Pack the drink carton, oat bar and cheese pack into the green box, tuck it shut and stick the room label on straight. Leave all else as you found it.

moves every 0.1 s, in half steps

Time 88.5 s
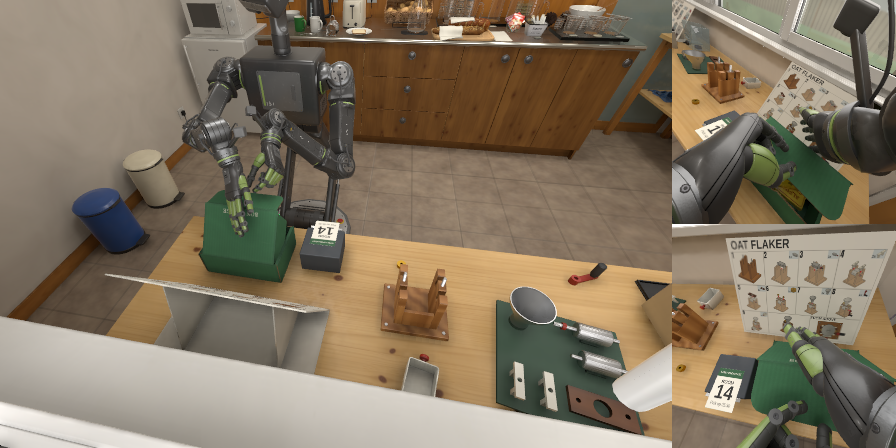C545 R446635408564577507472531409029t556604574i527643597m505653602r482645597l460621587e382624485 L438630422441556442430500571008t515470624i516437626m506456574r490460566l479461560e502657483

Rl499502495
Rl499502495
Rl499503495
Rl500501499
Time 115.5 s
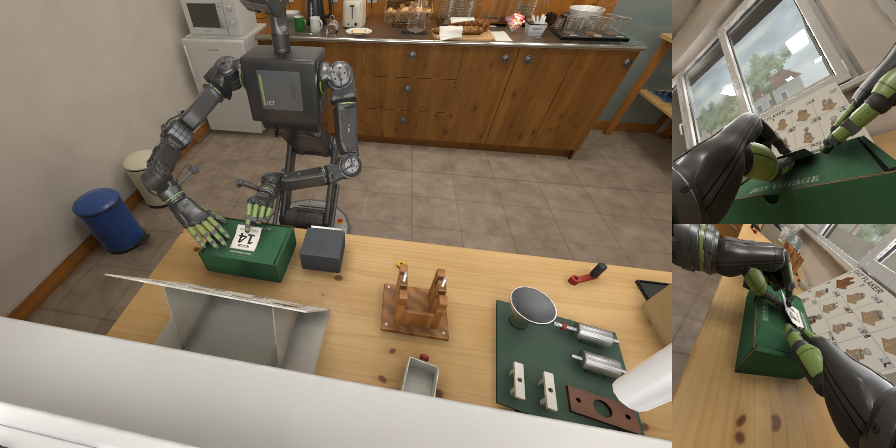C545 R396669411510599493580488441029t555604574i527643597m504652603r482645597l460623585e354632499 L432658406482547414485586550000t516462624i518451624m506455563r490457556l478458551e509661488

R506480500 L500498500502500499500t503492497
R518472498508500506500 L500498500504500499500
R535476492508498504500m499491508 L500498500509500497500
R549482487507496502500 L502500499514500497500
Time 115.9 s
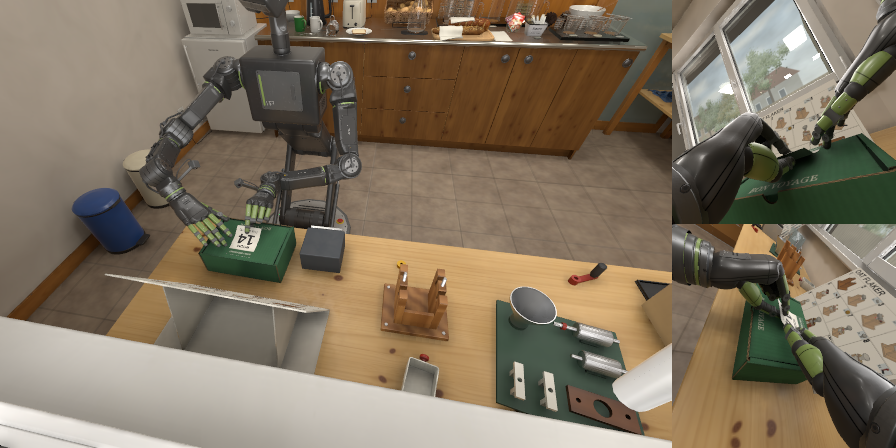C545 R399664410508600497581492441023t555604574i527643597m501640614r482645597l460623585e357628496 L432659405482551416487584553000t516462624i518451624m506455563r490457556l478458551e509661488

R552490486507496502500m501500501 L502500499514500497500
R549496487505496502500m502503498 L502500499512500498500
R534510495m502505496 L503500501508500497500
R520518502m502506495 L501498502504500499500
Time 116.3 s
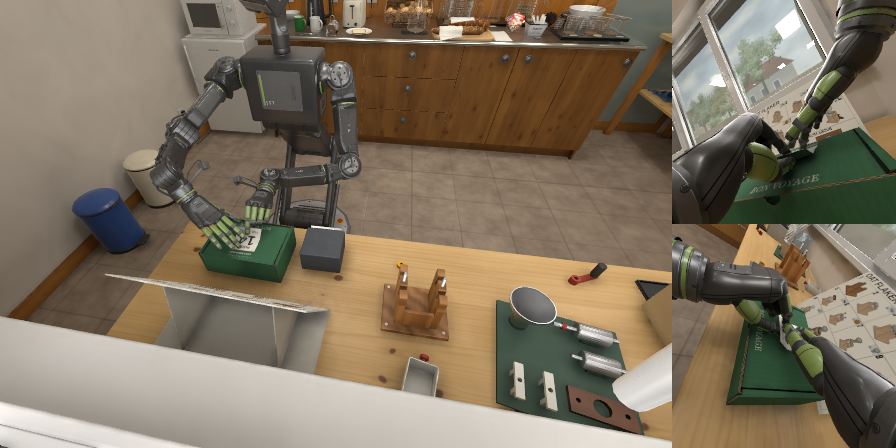C545 R409664408507600501582494443025t555604574i527643597m503643613r482645597l460623585e365626491 L432660405483558420488579560000t516462624i518451624m506455563r490457556l478458551e509660487

R508522504m502505495
R504524505503500501500m502502497
R502524506m501501499e504502499 Lt503490497i501508497
R502524506m501501498 Lt502488496i501510495
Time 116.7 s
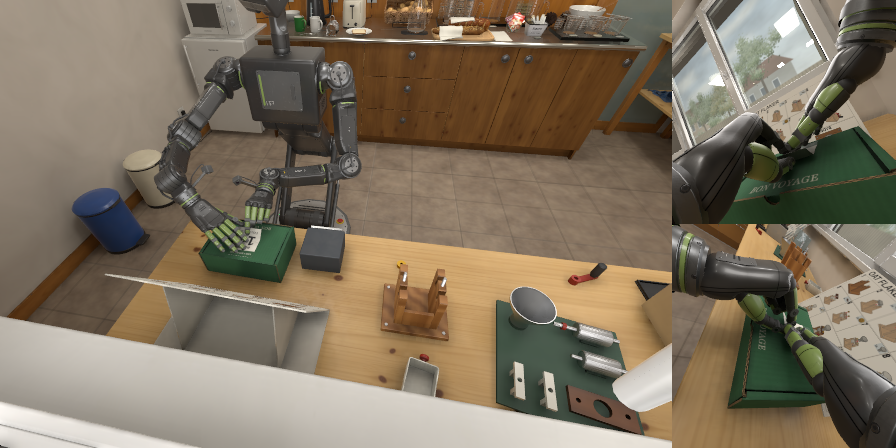C545 R410668408509600500582493443030t555604574i527643597m505654601r482645597l460623585e365628491 L432660405484559421488579561000t516462624i518451624m506455563r490457556l478458551e508660487

R502520506 Lt503486495i502512494
Rm500497503 Lt503483493i502514493
Rt499500500m500498503r500498502 Lt504481492i502515492
Rr500497503 Lt504480492i500517491
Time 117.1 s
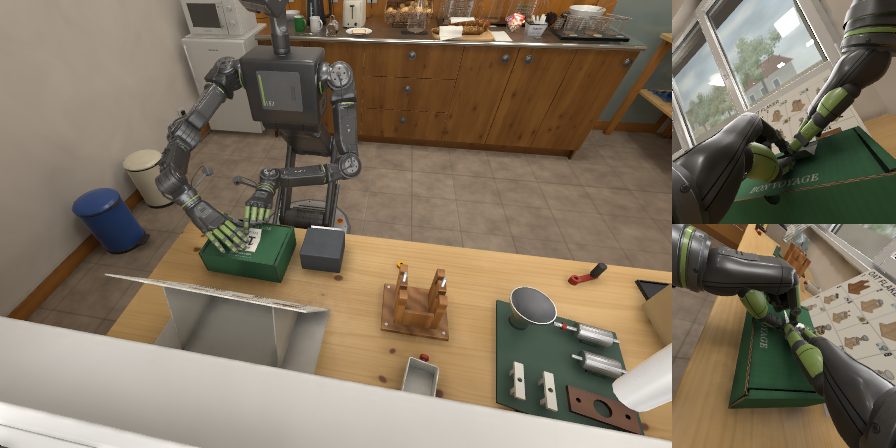C545 R410669408510600499582492443031t555604574i527644597m505656598r482647595l460623585e365629492 L432660405484559421488578561000t516462624i520452624m506455563r490457556l478458551e508660487

R501512504
Rt499500501m499495506 Li502516492
Rt500500501m499495507 Li503515493
Rm499494507
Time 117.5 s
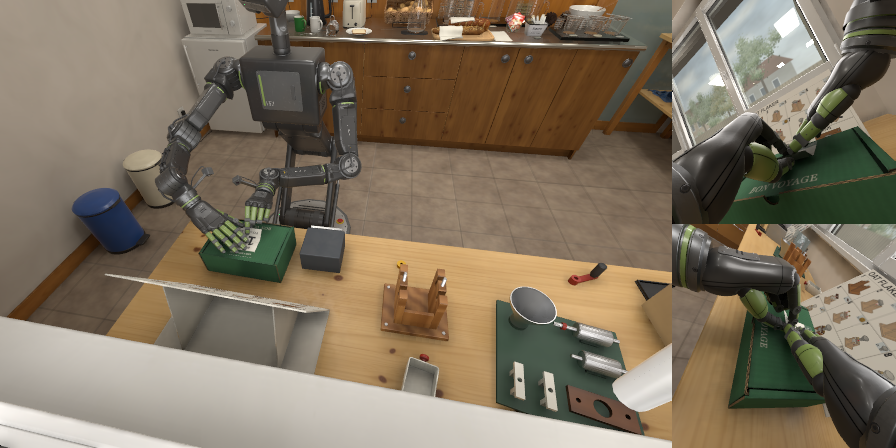C545 R410669408510600499582491443032t555604574i527644596m505657598r482646595l460623585e365629492 L432660405483559421488579561000t515462624i518453624m506455563r490457556l478458551e508660487

Rt499500501m499493508r500497504 Lt504485495i502512495
Rt500500501i499499501m499492509 Lt502495498i501504498
R502512506m499492509r500497505 Lt500501500i500499500
Rm499491510r500496505 Lt500503500i499496500
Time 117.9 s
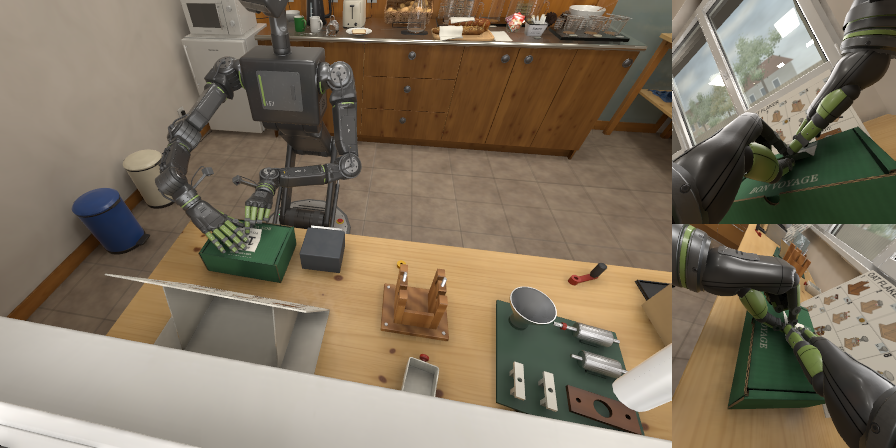C545 R410669408510599499582491443031t556604575i526643597m505656599r482646596l460623585e365629492 L432660405483559421488579561000t515464624i518452624m506455563r490457556l478458551e508660487

Lt500504500i499494500
Rm499491510r500498503 Lt500505500i499490501m500501505r500502504l501502503
Rm499491510r500497503 Lt500506500i499491501m500501504r500501503l500501503
Rt500500499i501500500m499490510r500498502 Li499493501m500501508r500502506l500502505
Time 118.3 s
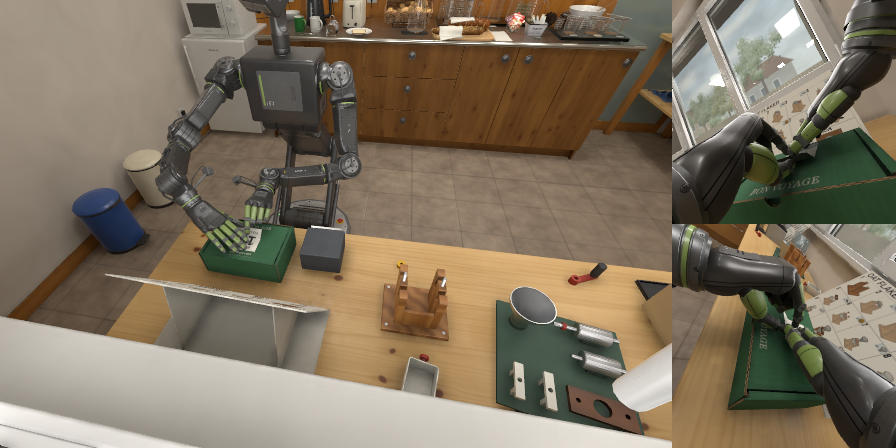C545 R410669408510599498582491443031t556604575i526643597m505655600r482645597l460623585e365629492 L432659405483558421488579560002t515466624i516443624m506456566r490459558l478460553e508660487

L501500504t499506501i499496501r500501504
Rm499490511r500497504 L501500504t499506501m500499504
Rm499490511 L501498504m500500502r500500502l501500502
Rm499489511r500497503 Lm500500502r500500502
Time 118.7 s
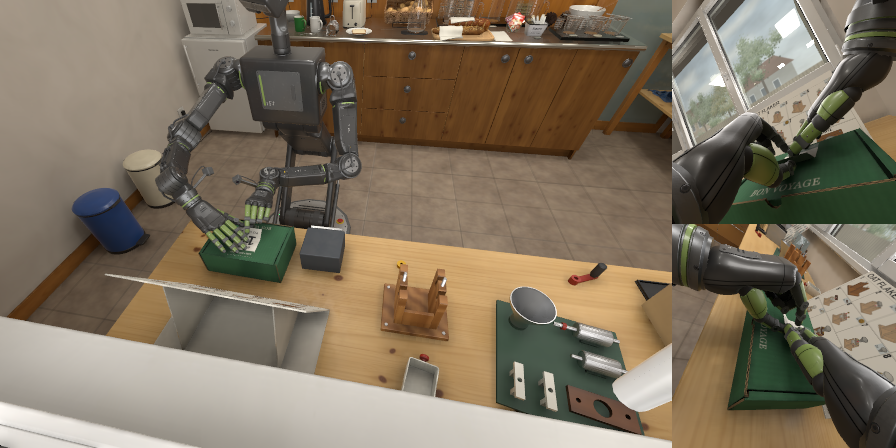C545 R410669408510599498582491443030t555604574i527643597m505655600r482645598l460623585e365629492 L432659405483558421488579560006t515469624i516439625m507456572r490460563l478461557e508660487

Rm499489511r500494506 L503498503r500500502l501500502
Rr500495505 L504496505t500504501m500500502r500500502l500500502e505494496
Rm499489511r500497502 L503496508r500500502
L504498511t499502500
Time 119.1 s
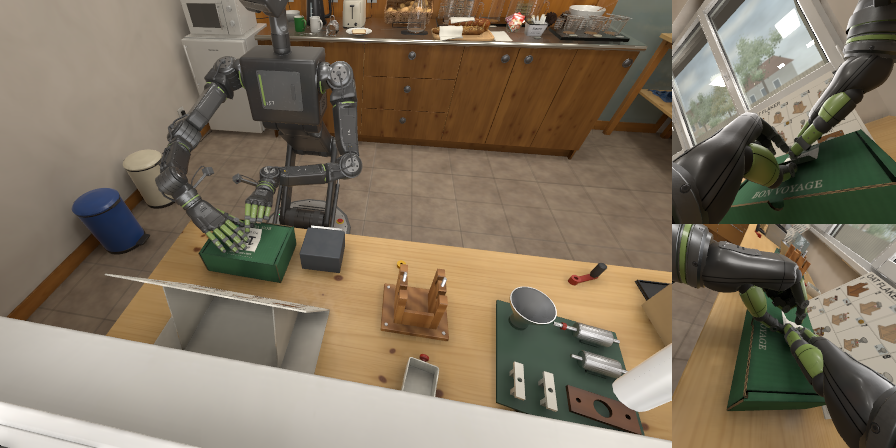C545 R410668408510599498582490444030t555604574i527643597m505654601r482644598l460623585e365629492 L432658405483558421488579560009t516472625i516439625m507457574r490460565l478461559e509659486

Rr500498502 L505498515
R501498502500500500500r500496504 L500498500500500500500t498500500
Rm497489511
Rr499501499 Lt499499500
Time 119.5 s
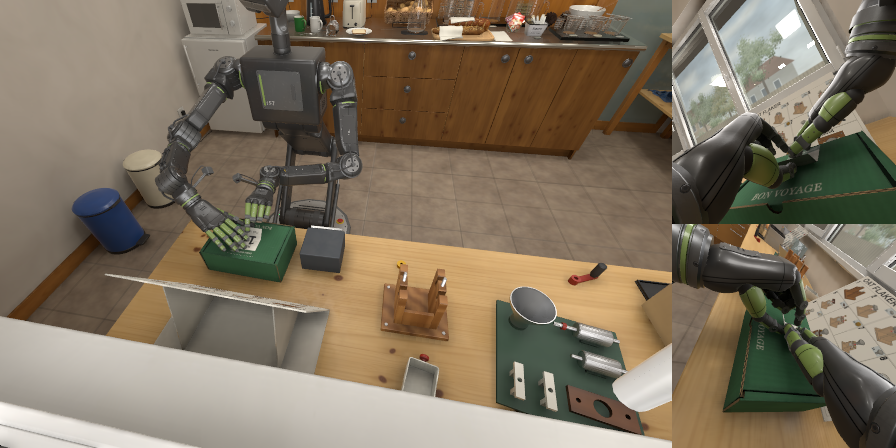C545 R411668408512599496582488444028t555604574i527643597m505650606r483641601l460623585e364629492 L432658405483558420488579560008t515471625i516439625m507457574r490460566l478461559e509659486

hold
Rm498494506r500503497 Lt500499500
Rm498495505r500502498
Rm497496504 L501500502t500497500
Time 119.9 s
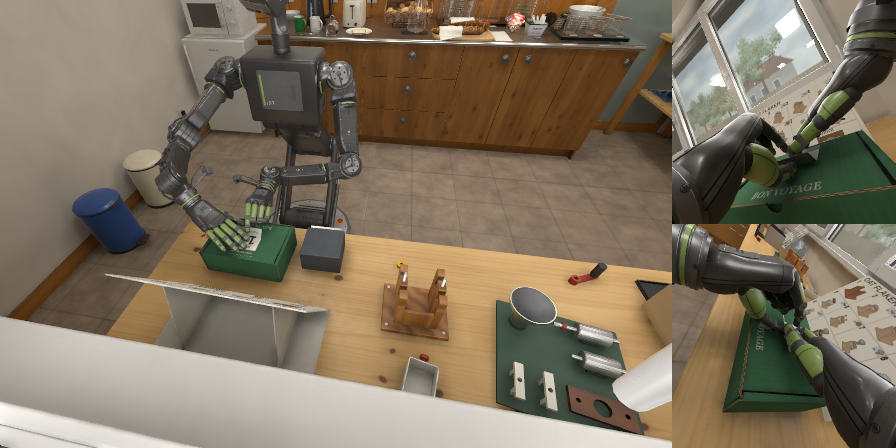C545 R411668407512599497582488444028t555604574i527643597m505650606r482644598l460623585e365629492 L432658405484558421488579560007t514470625i516439625m507457574r490460566l478461559e509660486

L502500506
Rm497497504 L503498509
Rm497497503 L504496511
Rm497496504 L504496511
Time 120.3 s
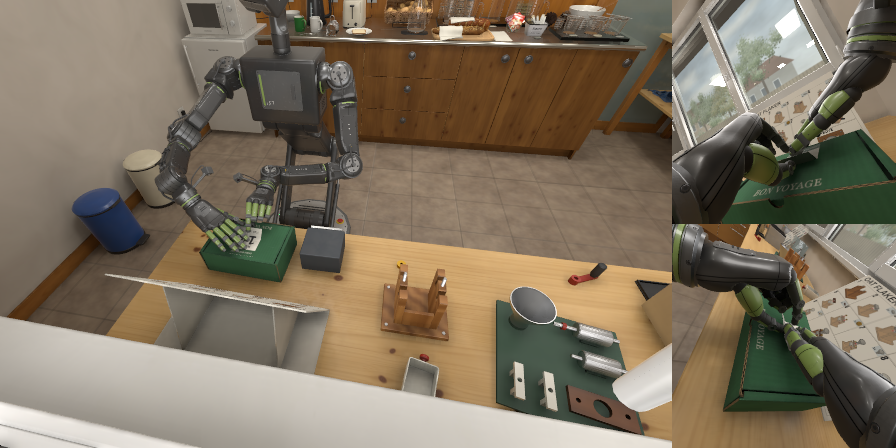C545 R410668408512599497582488444029t555604574i527643597m504651605r482645597l460623585e365629492 L433658407484559421488579560005t515468625i516439625m507457574r490460566l478461559e510660487

Rm498497503 L504496511
Rm498498501 L504496511
L504496511
Rm498499500 L504494511
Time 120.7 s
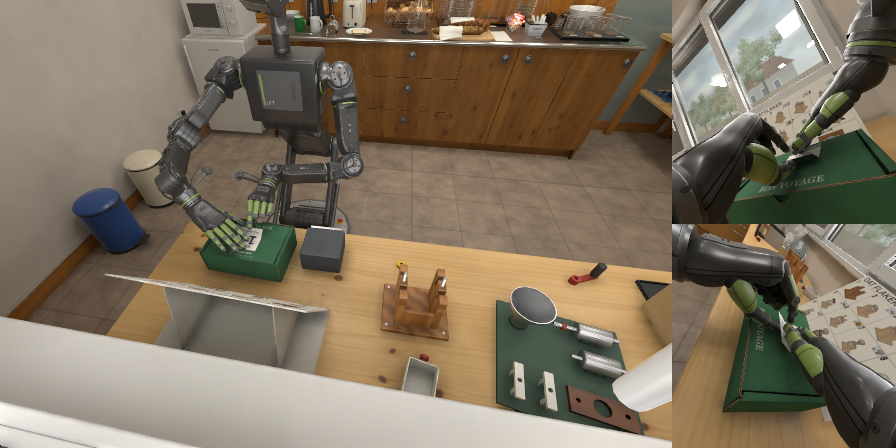C545 R411667407512599497582488444028t555604574i527643597m504650606r482645597l460623585e365629492 L433658409484558421488579560005t515468625i516439625m507457574r490460566l478461559e511661488

Rm498500499 L504494511
Rm498500499 L504496511
Rm498500498 L504496511
Rm498500498 L504494511
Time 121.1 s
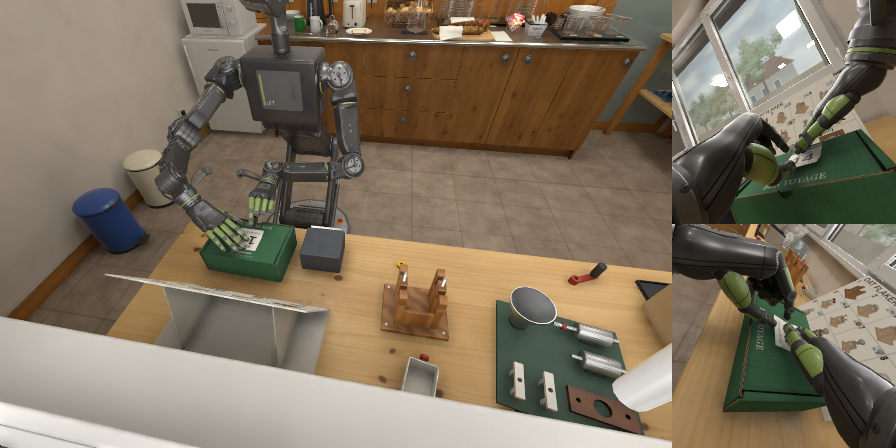C545 R411668407512599497582488444028t555604574i527643597m504650606r482645597l460623585e365629492 L434657412483559421488579561005t515468625i516439625m507457574r490460566l478461559e512661489

Rm498501496 L506494511
Rm498502495 L505496509
Rm498502495
Rm498500497
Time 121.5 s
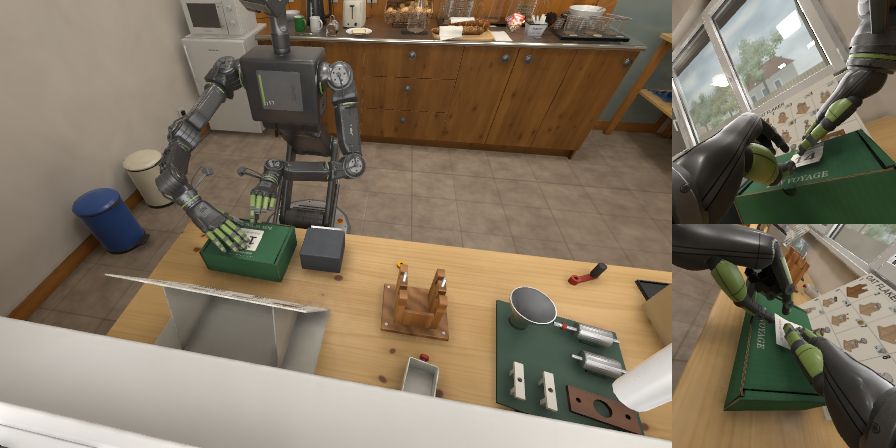C545 R410668408511599498582490444030t555604574i527643597m504654600r482645597l460623585e365629492 L435656413484559421488579561005t515468625i516439625m507457574r490460566l478461559e512662489

Rm498500498
Rm499500499
Rm501500501
Rm502499504 L504496501t500509500i499491500
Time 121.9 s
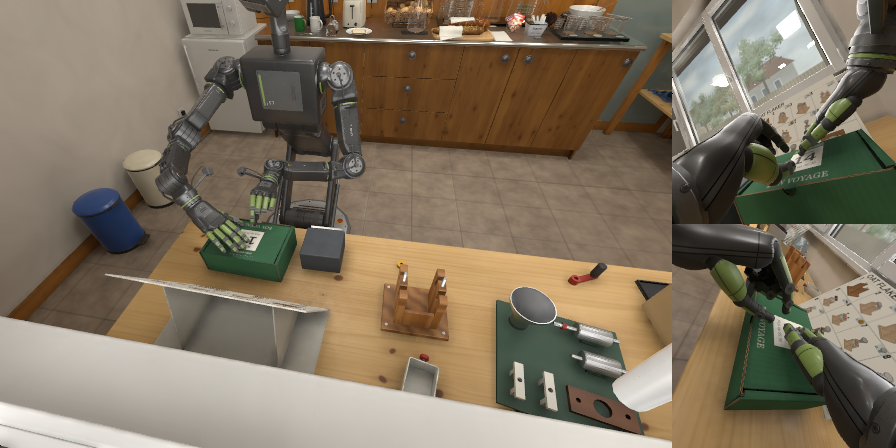C545 R410668408511599498582490444030t555604574i527643597m503654598r482645597l460623585e365629492 L435656413484559421488579560005t515468625i516439625m507457574r490460566l478461559e512662489

Rm502499503 L512496498
L523494494
Rm501499502 L537492491e534488495
Rm501499503 L547490488i500499500
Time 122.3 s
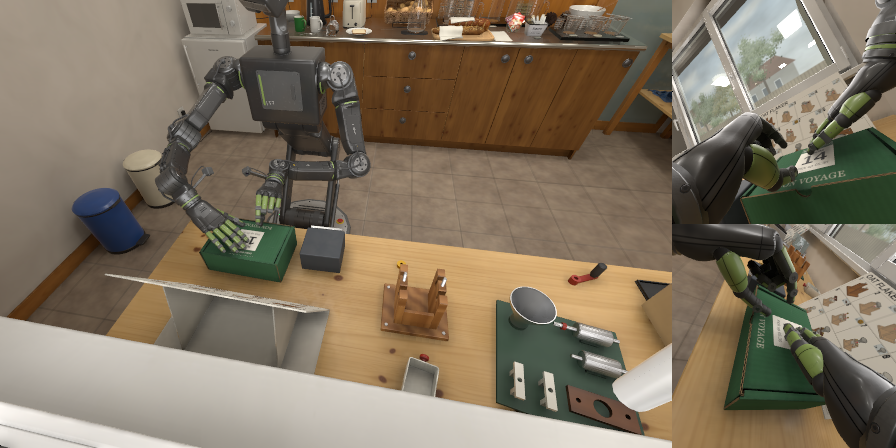C545 R410668408511599498582490444030t555604574i527643597m504654600r482645597l460623585e365629492 L441655411484559421488579560018t514476625i515430625m507457575r490460566l478461559e517661489

L550490487500502500500
Rm501498503 L549492487
R501498504501500502500m501499502 L545494489
R500500506501502504500 L537502489
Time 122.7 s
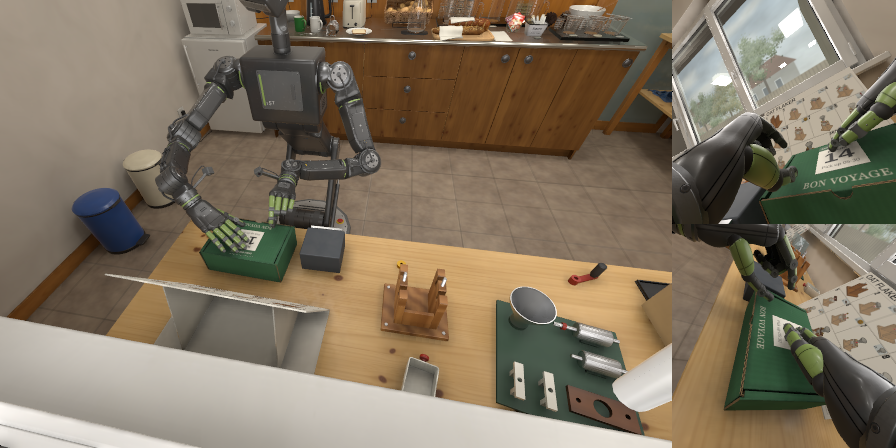C545 R410668408510599498582490443030t555604574i527643597m504655601r482645597l460623585e365629492 L451654408483559421489579561018t514477625i515430625m507457575r490460566l478461559e526658490

R497502510503504503500m501499501 L525514492
R497504516503504503500 L514518493
R498504526503504503500 L507516495
R500504538 L502510499
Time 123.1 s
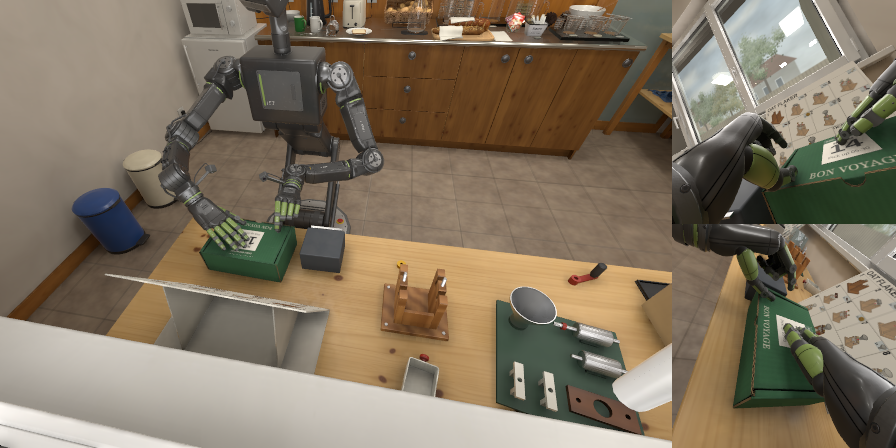C545 R410669411509600499580492440031t555604574i527643597m504656599r482646596l460623585e361630494 L454658407483558421489579561017t515475624i515430625m507457575r490460566l478461559e529658491

R501502546m501496505r501499502 L500506500
R503502552 L500504500t500503500
R504502554m501495506r501498502
R508502548r501500500 Lt500504501
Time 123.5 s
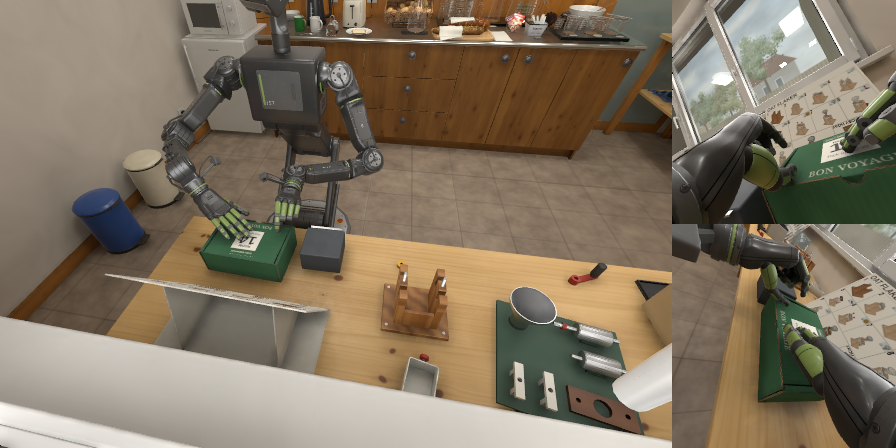C545 R411669422509600498580492440031t555604574i527643597m504655600r482645597l460623585e354634501 L454658407483558421489579561015t515474624i515430625m507457575r490460566l478461559e529659492

R513502538r500499501 Lt500505501
R521502524m501495505 Lt500506501
R530502509
R532502493m502494506 Lt500507501
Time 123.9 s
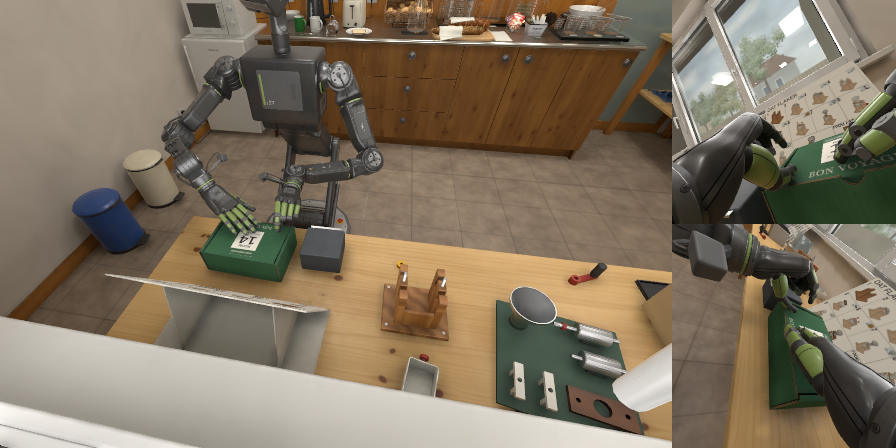C545 R415669425509600498580492440030t555604574i527643597m504653602r482645598l460623585e353635503 L454658407483558421489579560016t515474624i515430625m507457575r490460566l478461559e529659492

R522504478
R508504463 Lt500508501
R497504454m499495506
R489504449 Lt500508501
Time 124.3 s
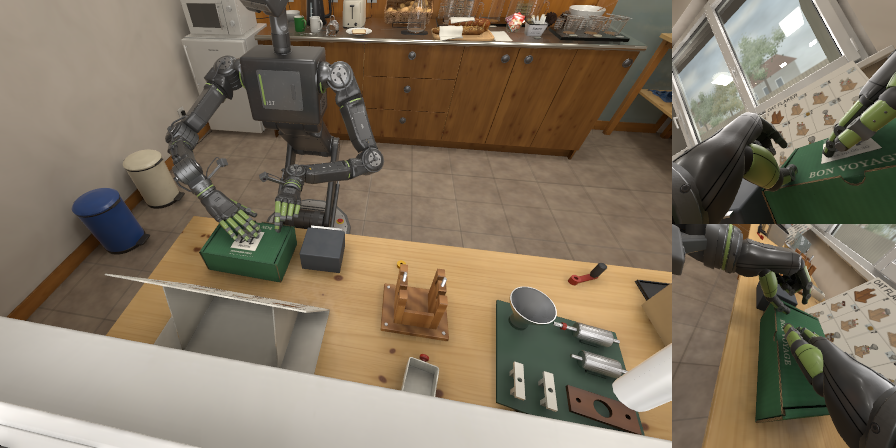C545 R417669417510600498580491441030t555604574i527643597m509653602r482645598l460623585e359634498 L454658407483558421489579560016t515475624i515430625m507457575r490460566l478461559e529659491

R486504446502502506500m497495505 Lt500509501
R484504446
R482504449 Lt500509501
R477504459m495494506r500500499 Lt500510501
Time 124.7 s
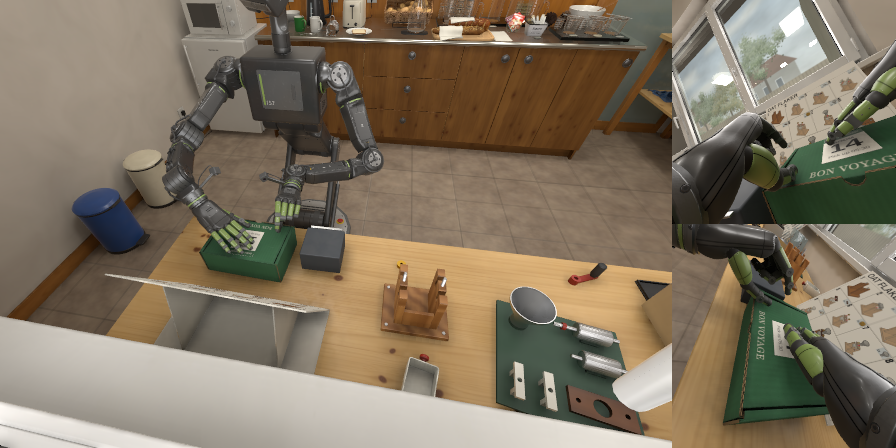C545 R414668406509600498580491441030t555604574i527643597m510653601r483645597l460623585e367629491 L454658406483558421488579560017t516475624i515430625m507457575r490460566l478461559e529658491

R470506474m494495506
R463500490 L499500503
R461492505m493495507 L499494504t499510501e504494492
R459476516503502503500m493493508r500500501e467486507 L501480508t499510501
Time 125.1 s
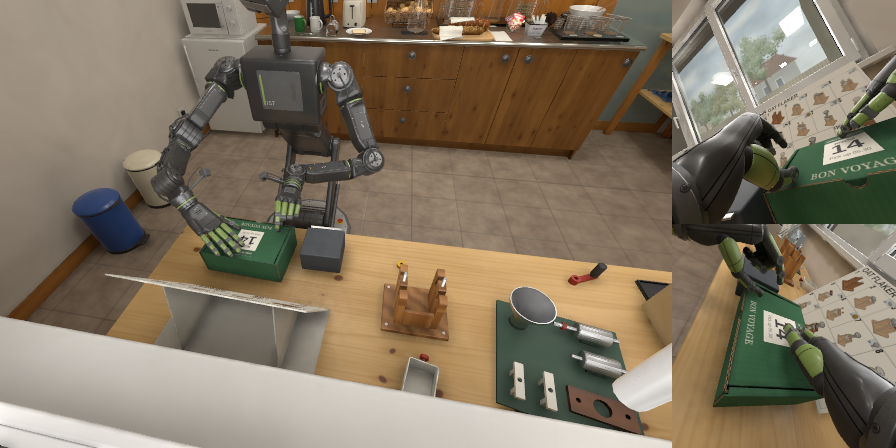C545 R407667404509600498580492441029t555604574i527643597m504653603r483645597l460623585e368627490 L454657407483559421489579561020t516479625i515430625m507457575r490460566l478461559e530658491

R458456525m494494507 L507464514
R454440533m497495505 L519448519t499502500
R449432543m502503496 L534440524t500494499
R445430549m504503496 L541438528t500492499
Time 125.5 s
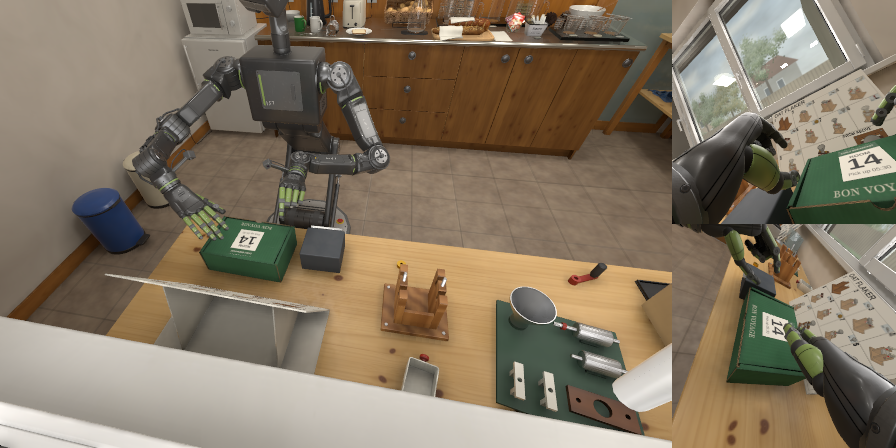C545 R396654412508600499580493440027t555604574i527643597m502649607r483645598l460623585e355624495 L459646411483559421489579561023t515481625i515430625m507457575r490460566l478461559e534655490

R441434550m504506494 L544440529
R449446543 L538450525e538474500
R464462529 L527464518
R481478517 L516480509
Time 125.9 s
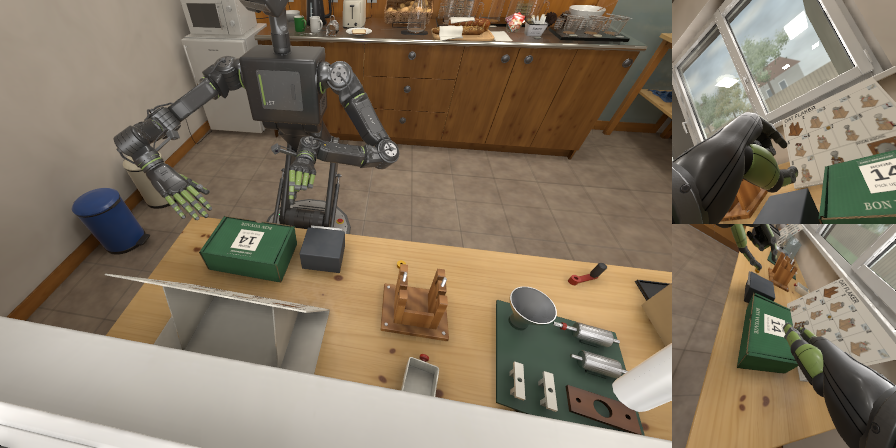C545 R386644420508600499580493440030t555604574i527643597m505654602r483645598l460623585e345621502 L466637416483559421489579561019t515477624i515430625m507457575r490460566l478461559e543650491

R494490506 L508492504
hold
hold
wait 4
R503498501
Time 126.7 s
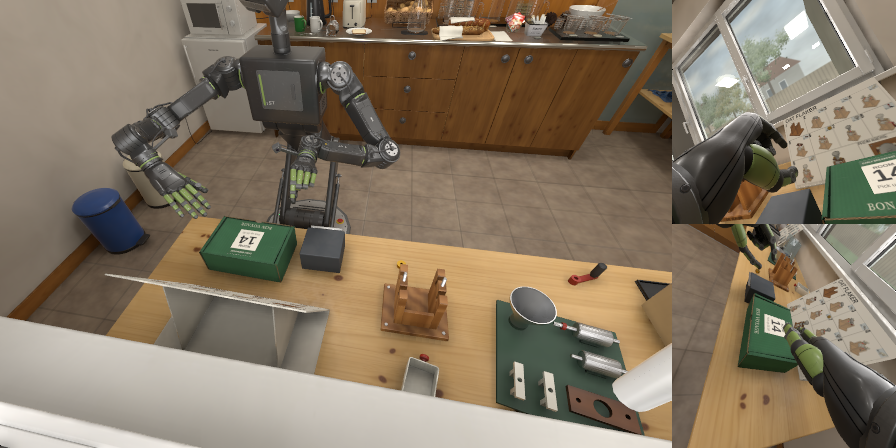C545 R386644420508600499580493440030t555604574i527643597m505654602r483645598l460623585e345620502 L467636416483559421489579561019t515477624i515430625m507457575r490460566l478461559e543650491

hold
hold
hold
hold
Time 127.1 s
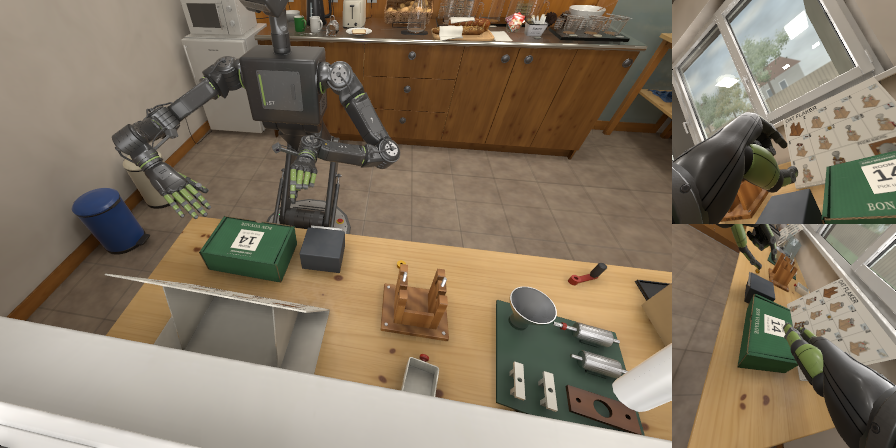C545 R386644420508600499580493440030t555604574i527643597m505654602r483645598l460623585e345620502 L467636416483559421489579561019t515477624i515430625m507457575r490460566l478461559e543650491

hold
hold
hold
hold
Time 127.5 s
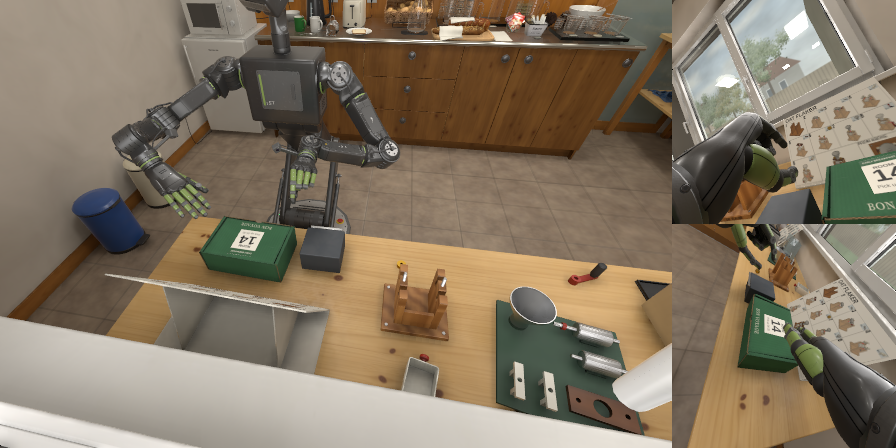C545 R386644420508600499580493440030t555604574i527643597m505654602r483645598l460623585e345620502 L467636416483559421489579561019t515477624i515430625m507457575r490460566l478461559e543650491

done
